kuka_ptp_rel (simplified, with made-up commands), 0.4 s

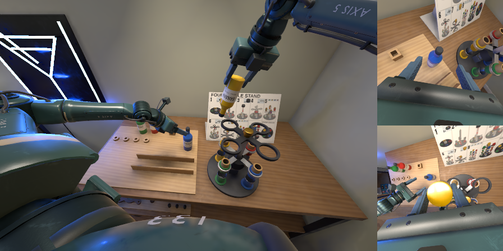R joints 115 -2 -93 56 -69 77 -149, 542 116 438, 23 33 -92, 50 -85 -17, 51. L joints 85 83 -103 119 -111 32 -156, 473 308 194, 61 -33 -72, -38 -92 10, 82. Torso joints 439. Base. Head 30 40. Camera 102 43 597, 66 38 -64, 50 -87 0

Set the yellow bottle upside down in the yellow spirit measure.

R: PTP_REL {A1 -2.13, A2 -0.21, A3 -5.17, A4 6.41, A5 -6.43, A6 -3.36, A7 1.37}
R: GRIP(42.0)
L: PTP_REL {A1 -3.79, A2 -4.51, A3 -5.76, A4 -4.14, A5 -15.49, A6 -6.37, A7 10.39}
SET_torso({t1 -1.6})
